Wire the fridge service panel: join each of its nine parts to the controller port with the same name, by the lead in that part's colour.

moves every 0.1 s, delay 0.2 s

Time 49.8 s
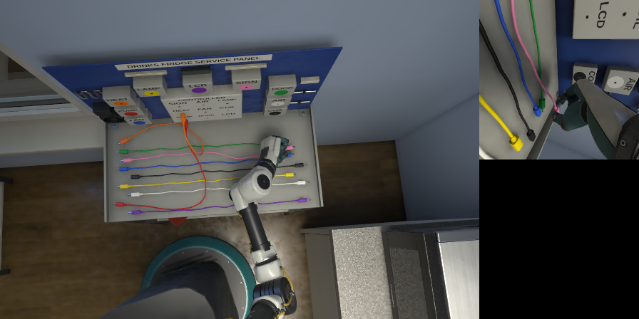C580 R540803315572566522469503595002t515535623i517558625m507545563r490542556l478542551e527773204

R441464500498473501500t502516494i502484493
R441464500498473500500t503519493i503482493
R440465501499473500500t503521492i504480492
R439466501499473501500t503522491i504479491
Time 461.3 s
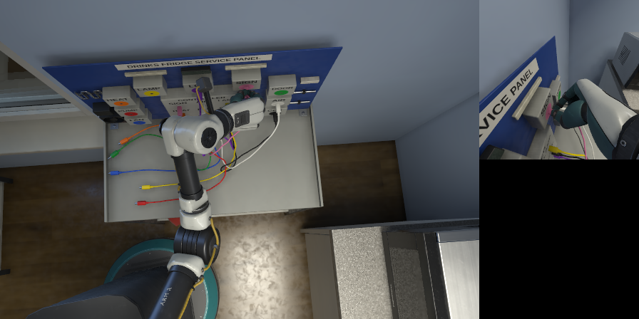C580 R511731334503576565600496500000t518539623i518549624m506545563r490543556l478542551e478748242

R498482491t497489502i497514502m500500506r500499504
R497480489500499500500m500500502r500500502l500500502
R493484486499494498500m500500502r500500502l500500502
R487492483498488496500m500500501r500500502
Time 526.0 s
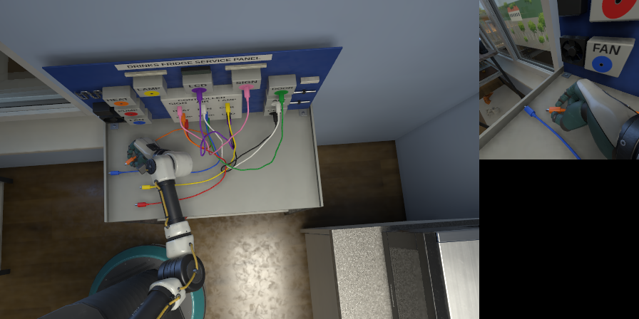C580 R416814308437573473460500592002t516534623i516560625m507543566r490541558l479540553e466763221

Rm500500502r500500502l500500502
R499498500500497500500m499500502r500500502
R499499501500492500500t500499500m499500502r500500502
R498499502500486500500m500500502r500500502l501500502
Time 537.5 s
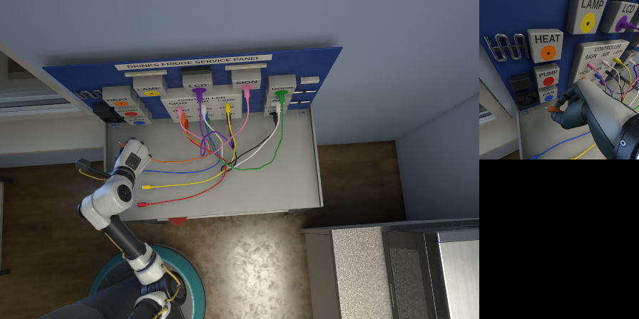C580 R425769310462585537565496576001t517535624i516557626m507545563r490543556l478541551e451774210

R500474509502527500500
R499475510502527500500
R498475511502526500500
R497477511503525499500t501513496i501487495
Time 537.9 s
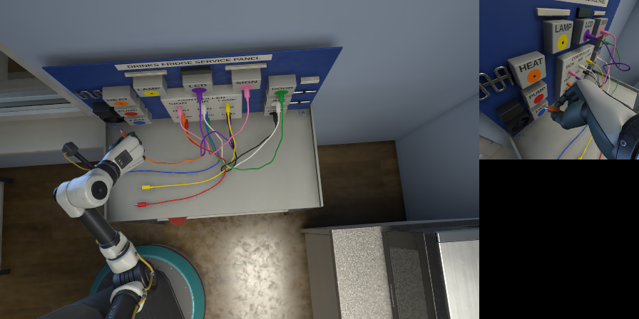C580 R427759314478583551588495547001t517535624i516557626m507545563r490543556l478541551e431772218

R496480511503524499500t501508498i501491497
R496484510502521499500t501507498i501492497
R497488508502517499500m500500501r500500501l501500501
R497491506502513499500
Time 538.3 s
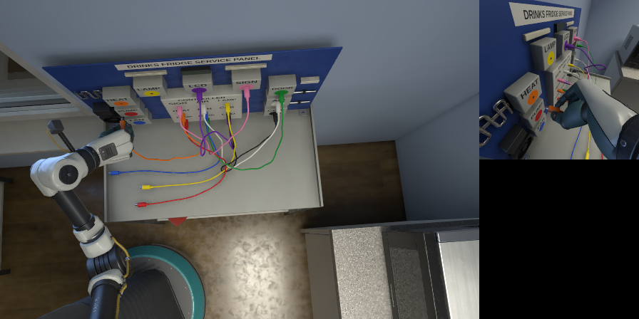C580 R427751318495582558598493518001t517535624i516557626m507545563r490543556l478541551e417765228

R498495506
R499497507500503500500
R500498505
R499498502
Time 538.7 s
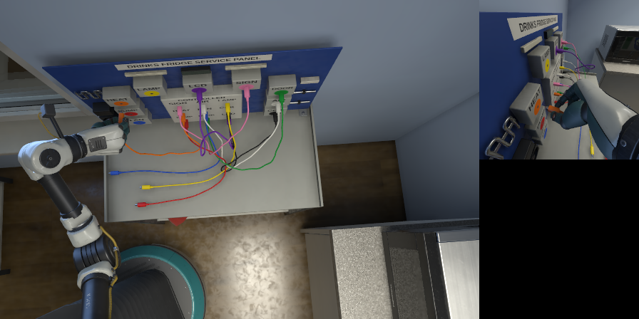C580 R427747322509580559600492495002t517534625i516558626m507545564r490543557l479541552e412760233

R499498500
hold
R499498499
hold
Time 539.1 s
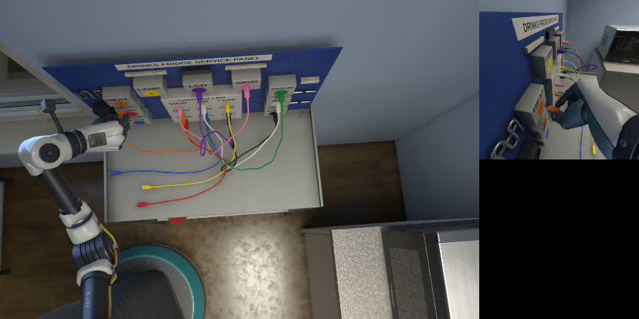C580 R427747324509580559600492494002t517534625i516558626m507545564r490543557l479541552e412758235

hold
R499498500497498500500t500510497i501490497
R499497502493497500500t500511497i502489497
R499497503492496499500m500500499r499500499
R499498503492497499500l500500499
hold
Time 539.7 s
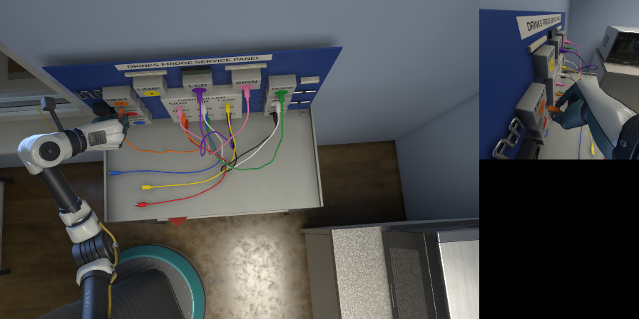C580 R426747325508582557600492496002t517535625i516558626m507545564r490543557l479541552e412757236

hold
hold
hold
hold
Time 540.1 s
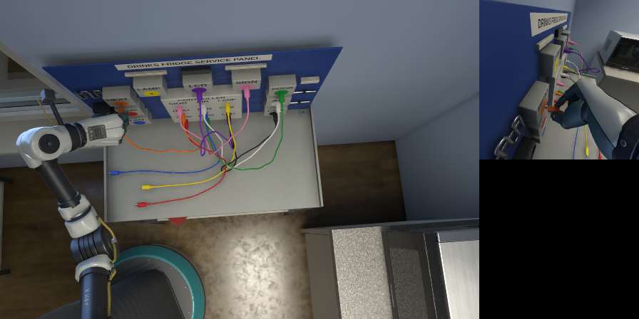C580 R426747326508586550600491500001t517535625i516558626m507545563r489543556l478541551e412755239

R499497498502502500500
R499497497503503500500
R499497499502503500500
R500498501
R500498503
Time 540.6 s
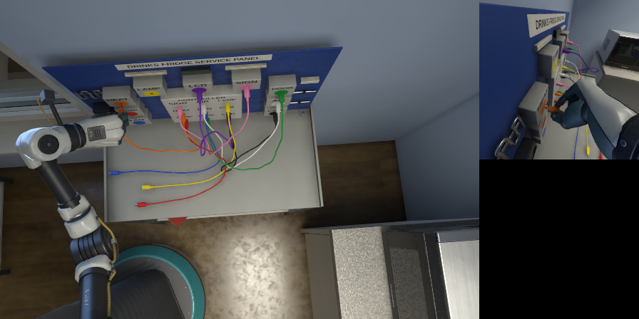C580 R426747326508585551600491498001t517535625i516558626m507545563r489543556l478541551e411755238

R499498503
hold
R499498500
Rt502513496i502487495
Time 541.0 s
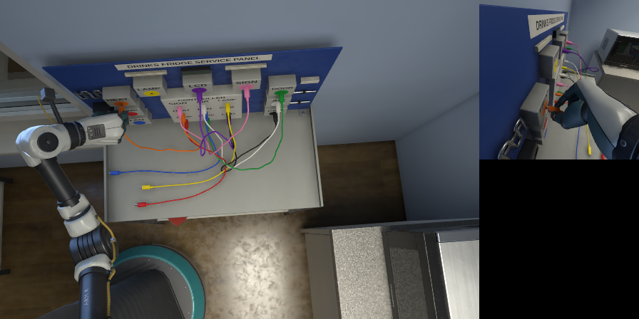C580 R426747327509585552600491496001t516535625i516558626m507545563r489543556l478541551e411754239

Rt502510497i501489496
Rt502512496i502487495
Rt502515495i502485494
Rt502517494i503483493
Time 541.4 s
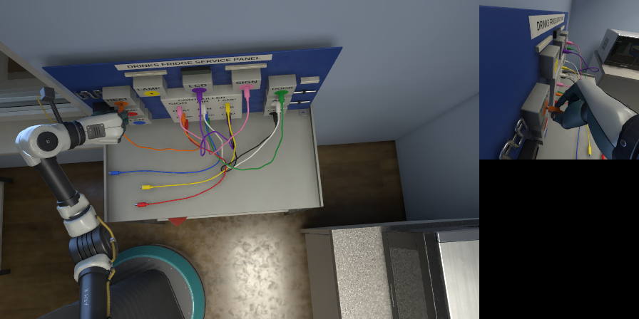C580 R426747327509585552600491496001t516535625i516557626m507545563r489543556l478541551e411754240

R499498500501501500500t504526489i505475488
R499498502501503499500t505534483i507467482
R498498504501505499500
R496498506500506499500i507466481
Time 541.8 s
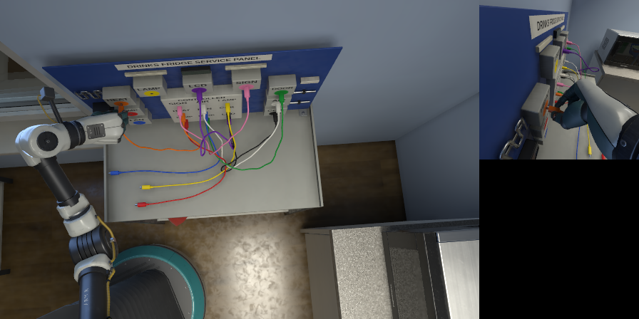C580 R426747327509585552600491496001t516535625i516557626m507545563r489543556l478541551e411754240

R496499508501507499500
R496500508501507498500
R496501508501505498500
R497503507500503499500
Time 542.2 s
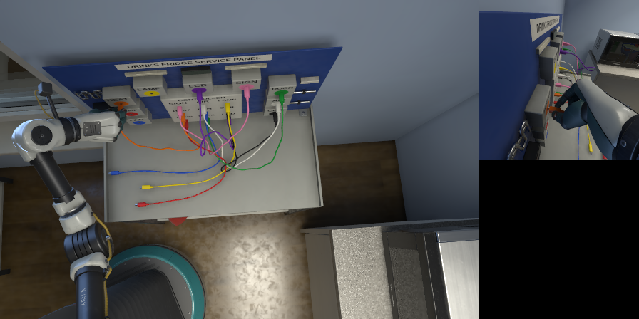C580 R426746328514585551599490489000t515536624i516557626m507545563r489543556l478541551e409751242

R498504506
R499505506
R499503505t509532484
R499501504500498501500
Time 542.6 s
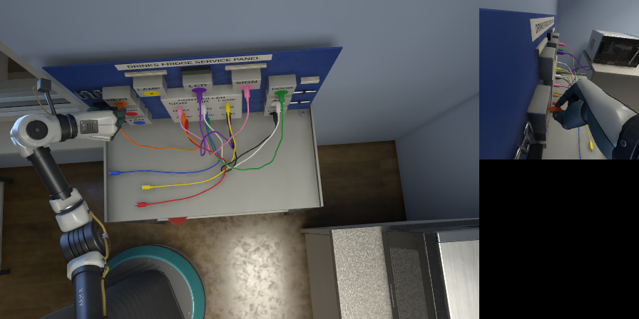C580 R425746329519584550598488482000t513537624i516558626m507545563r489543556l478541551e408749243

R499499503500497501500
hold
Rt510532484
hold
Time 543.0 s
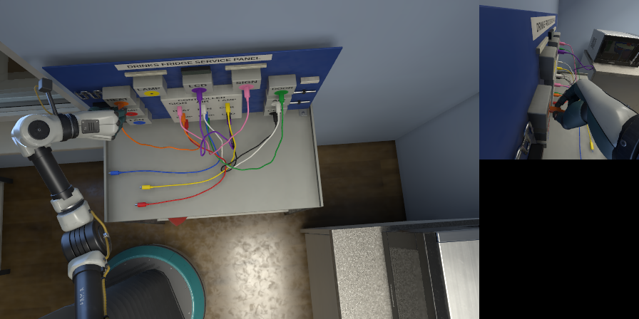C580 R426747329518584551598489483000t513537624i516558626m507545563r489543556l478541551e408749243

hold
R500499501500493501500
R502498499499488502500
R502498496500489502500
R501499493500495501500
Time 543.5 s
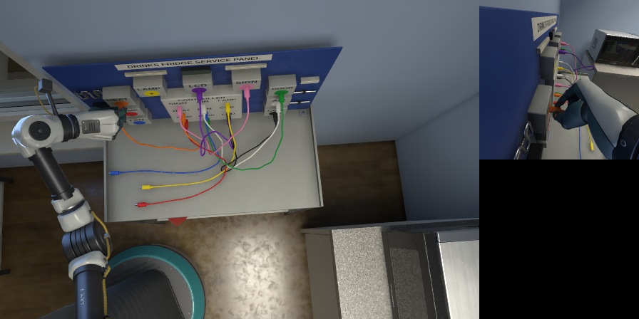C580 R426747329516585551599490487000t514537624i516558626m507545563r489543556l478541551e409750242

R500499493t508530486i506469484r500501499
Rt507531485i507467482
Rt506533484i507466481
R500497495
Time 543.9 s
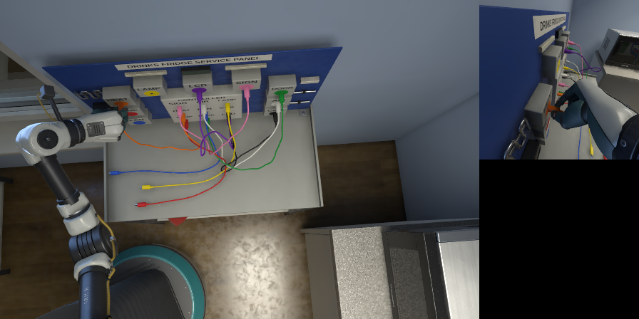C580 R426747329509585552600491497000t518536624i516557626m507545563r489543556l478541551e411754240

hold
R500497496t502518494i503482493
R500497498t500501500i500501500
R500497499t500498500i500502500
Rt500497499i499504500
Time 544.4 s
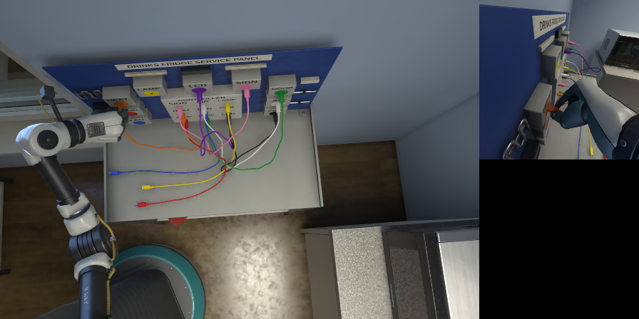C580 R426747328509585552600491497000t518535625i516557626m507545563r490543556l478541551e411754240

R499496499t499494499i499507499m500500502r500499502l500499501
R499493497t498494499m500499505r501496504l501498505
R499489494t498497500i500504500m500499504r500499505l500499504
R499485489t498499500m499499507r500499503l500499503
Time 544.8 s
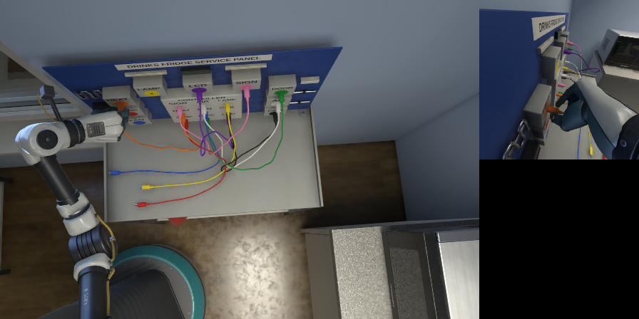C580 R426746328509585552600491496008t518531624i515563625m507545564r490542557l478541551e411753240

R499485486500497501500i500499500r500501505l501499505
R499488485501492502500m500500505l501499504
R498492484501486503500m500500502l501500504
R496495481501482503500m500500502r500500502
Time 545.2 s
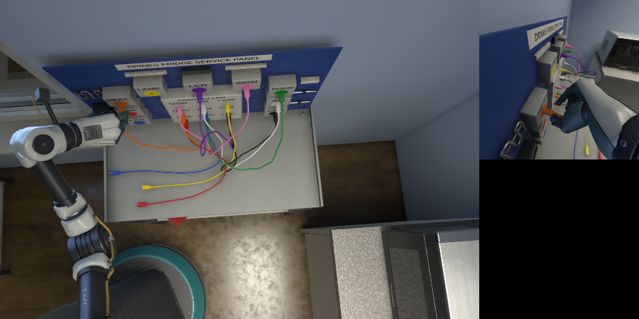C580 R426741325507585552600492499011t516528624i515565625m506543571r490541562l479539557e410753240

R491501478501477504500
R486510475501473505500r500499501
R482521474501471506500m500501501r500499501
R479531474501470505500
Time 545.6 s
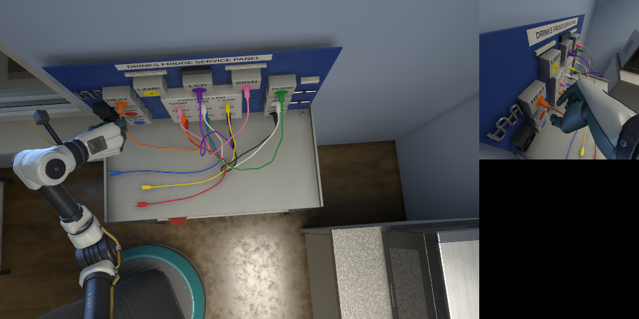C580 R423741318489584553597497526010t516528624i515565625m506543573r490541565l479539560e413760234

R478540476501470505500
R478546477501470505500
R478549478501470505500
R479551479501469504500
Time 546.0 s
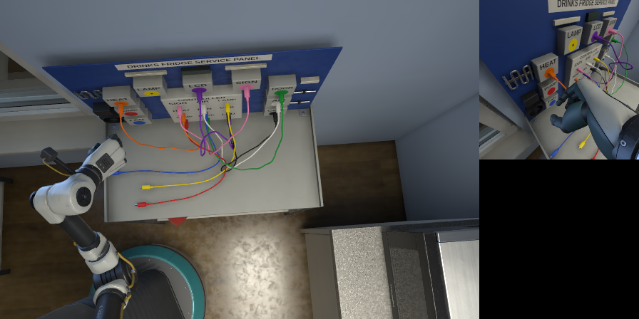C580 R414755308462582544578503562011t516528624i515565625m506544574r490540566l479539560e421771218

R480552482502469504500
R483552486502470504500
R488554490502470504500
R495557494503470504500
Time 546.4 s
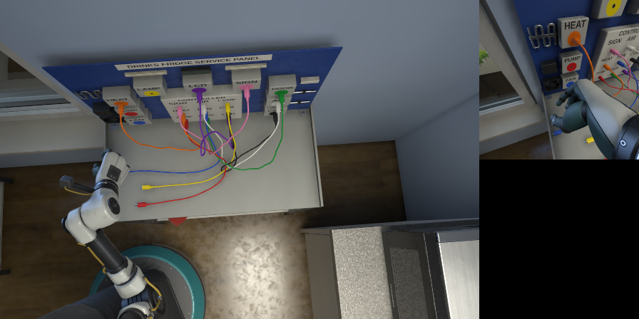C580 R405775299443578525546504589011t516528624i515565625m506544574r490540566l479539560e438778200

R501556497503473504500
R506549499503479503500
R507538501503484503500
R506527502502489502500
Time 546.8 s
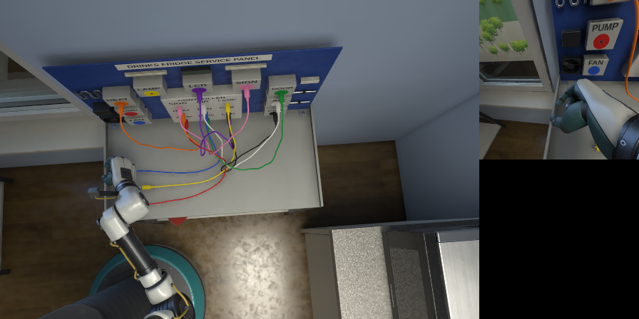C580 R402795296434575506512503599011t516528624i515565625m506544574r490540566l479539560e459775194

R504516501501493501500
R501508500
R500503500
R499500500500500500500
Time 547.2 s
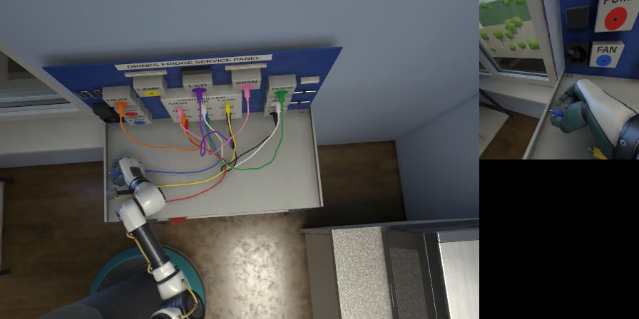C580 R405807296432573495493500600011t516528624i515565625m506544574r490540566l479539560e465772196

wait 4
R499499500
hold
R498499500
hold
hold
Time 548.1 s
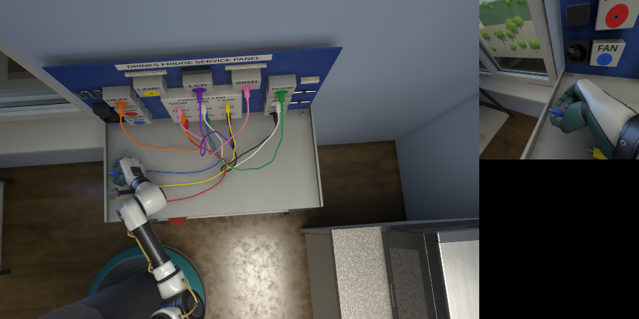C580 R405808296432573495493500600011t516528624i515565625m506544574r490540566l479539560e465772197

hold
R498504503
R498510506501499500500
R498514505
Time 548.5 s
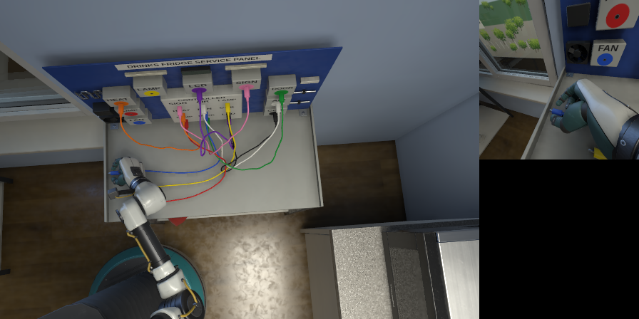C580 R405808296432573495493500600011t516528624i515565625m506544574r490540566l479539560e465772197

R499514502
R499510500
R499506500
R499502499
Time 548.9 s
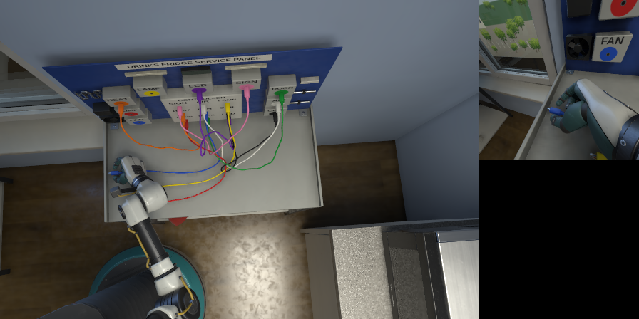C580 R404814298432573495492499600011t516528624i515565625m506544574r490540566l479539560e462773198

Rt500507499i501493499m500500499r500500499l500500499
Rt500516496i502484495m500500497r500500497l500500497
Rt501525491i504475490
Rt500517494i503484494m500500497r500500497l501500497
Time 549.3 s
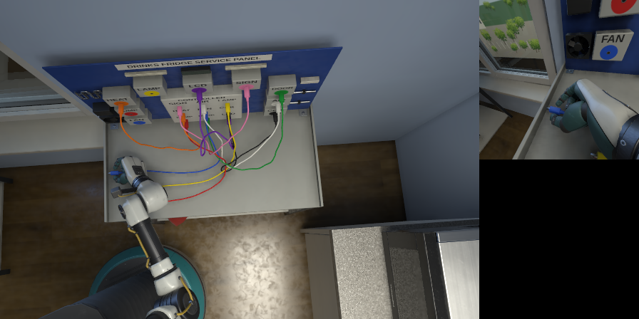C580 R404814298432573496492499600009t516529624i515564625m506544574r490540566l479539560e462773198

R499501500t499507498i501493498m500500497r500500497l501501497
R499502500t498498501i500502501m500500497
R499503499t498495501i499504501m500500497r500500497l500500498
Rr499501499
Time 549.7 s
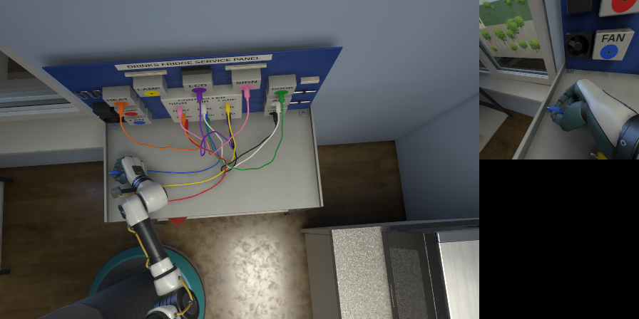C580 R404815298432573496492499600001t517535623i516557624m507544570r490540562l479539556e461773198

Rm500500501r499501501l500500501
Rm500500503r500501503l500500503
hold
Rt497500500i499502500m500500503r500500503
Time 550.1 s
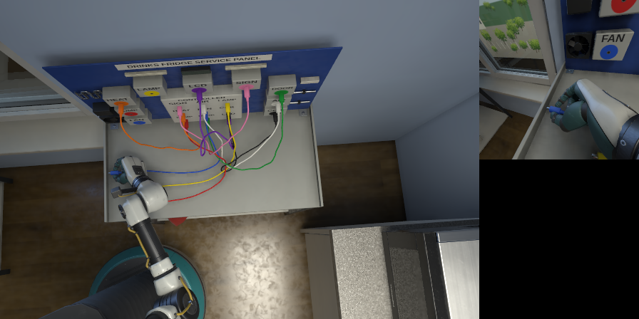C580 R404815298431573496492498600004t517533623i516559624m507544568r490541561l479540555e461773198

Rt498505499i500497499m500500501r500500501
R499502499t498510497i501491497m500500498r500500498l500500498
Rt499513496i502488496m500500497
Rm500500497r500500497l501501498
Rm500500497r500500497l501501498
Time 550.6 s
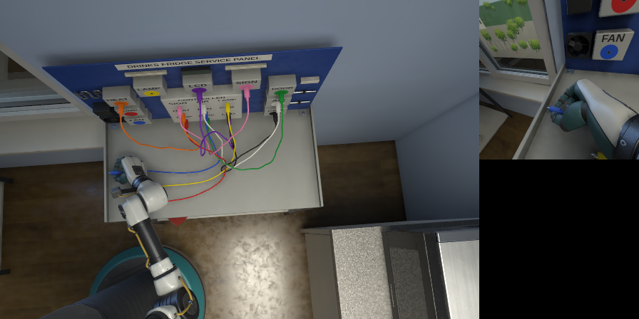C580 R404815298431573496492499600002t517534623i516558624m507544571r490541563l479540557e461773198

R500501499m500500497l501501498
R500499499m500500497r500501497l500500498
R500496499
R500490499i502489496m500500497r499501498l500501498
